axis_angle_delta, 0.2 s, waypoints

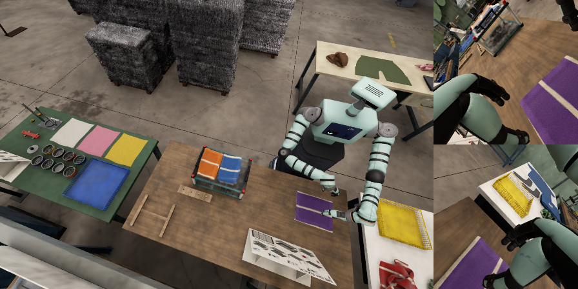R 439 21 979, 0 0 -100, 4 100 0, 50, tips 12 8 104, 18 71 105, 3 71 105. L 591 21 981, 0 0 -100, -1 100 0, 52, tips 13 -7 104, 18 -72 105, 3 -72 105. Base. Camera 999 -609 2125, -51 -14 -85, -29 96 2

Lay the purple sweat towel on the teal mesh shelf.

right position: 0.0 -0.1 -0.4; gripper: 5.0; thumb: 0.0 -0.1 0.0; index: 0.0 0.0 0.0; middle: 0.0 0.0 0.0
left position: 0.0 0.0 -0.5; gripper: 5.2; thumb: 0.0 0.0 0.0; index: 0.0 0.0 0.0; middle: 0.0 0.0 0.0
